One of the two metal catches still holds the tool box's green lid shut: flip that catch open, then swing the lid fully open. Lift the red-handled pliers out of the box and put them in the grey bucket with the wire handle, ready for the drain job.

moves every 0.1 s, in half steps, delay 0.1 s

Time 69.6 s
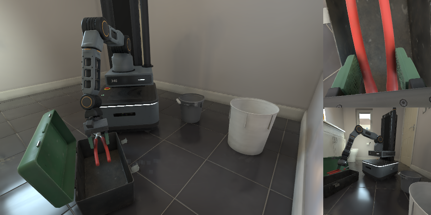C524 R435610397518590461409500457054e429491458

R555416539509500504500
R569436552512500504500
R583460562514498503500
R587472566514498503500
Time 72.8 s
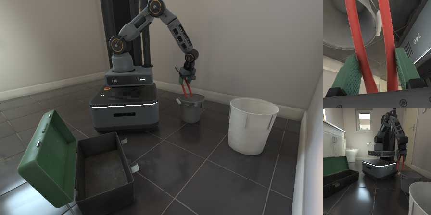C524 R543579531484593532410499457054e498467523

R544498599515500505500
R540500588512500504500
R528510560511500503500
R515520533
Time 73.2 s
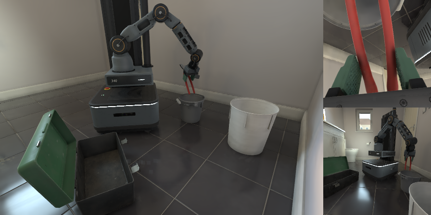C524 R552579551481590540410499457054e503473531

R507516512
R504506502503500501500
hold
hold
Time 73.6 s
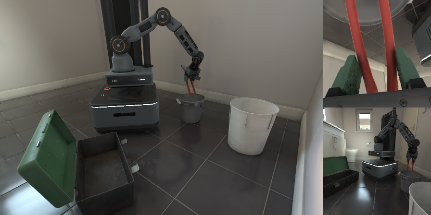C524 R554582556480588543410500457054e506477533

R501516497
R502538496
R504566495
R507584493
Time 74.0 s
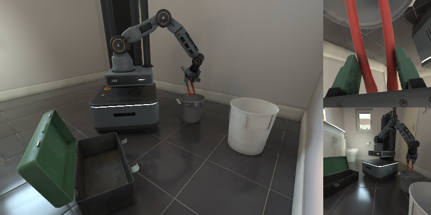C524 R554586555480588543410500457054e507480533

R506596491
R506598491
R506598494
R506600494
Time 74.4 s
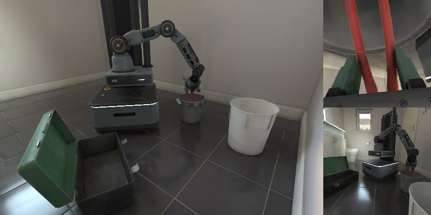C524 R556605554479588543410500457054e513495532

R502598496
R502590499
R501572502
R499552503
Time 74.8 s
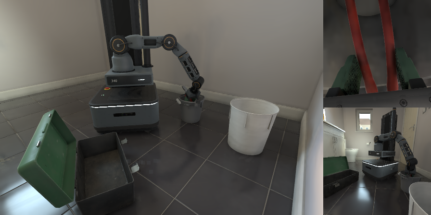C524 R557625553479588543410500457054e515515531

R500534500
R500526500
R500512500
hold
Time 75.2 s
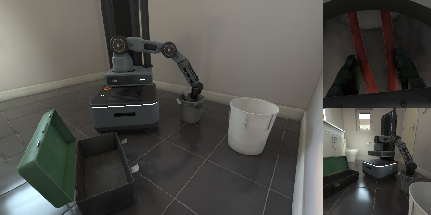C524 R557635553480588543410500457054e515524532

hold
hold
R500498500500500500518
hold
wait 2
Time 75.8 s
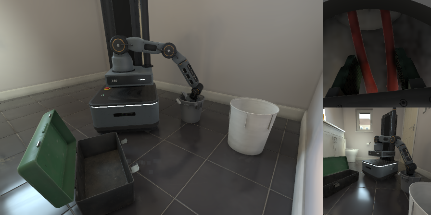C524 R557635553480588543410500457054e515524532

hold
hold
R500490500
R501472497
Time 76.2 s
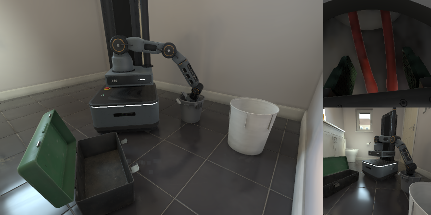C524 R557635553480588543410500457072e515524532

R504446495
R503424493
R505408492
R505402490
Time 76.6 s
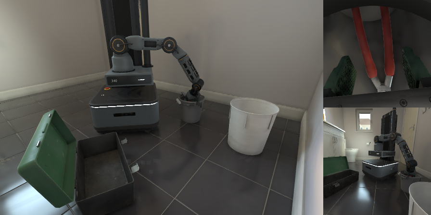C524 R557625553480588543410500457072e515514531

R506398487
R505398485
R506404487
R506412487
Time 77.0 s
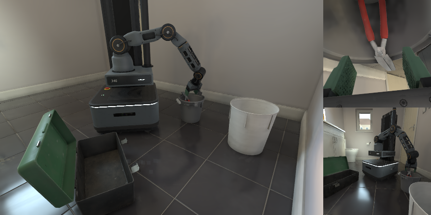C524 R558604550480588543410501457072e513496530

R505428490
R505450492
R501472497
hold
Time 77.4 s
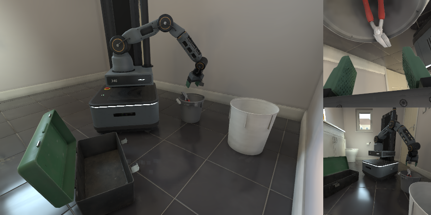C524 R559589548480588543410500457072e510485529

hold
hold
hold
hold
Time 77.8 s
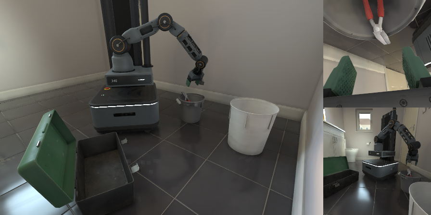C524 R559588548480588543410500457072e509484529

hold
hold
hold
hold
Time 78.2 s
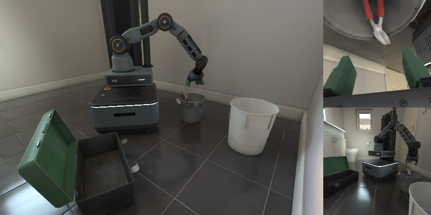C524 R559588548480588543410500457072e509484529

hold
hold
hold
hold
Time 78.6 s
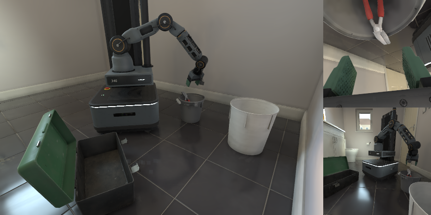C524 R559588548480588543410500457072e509484529

done
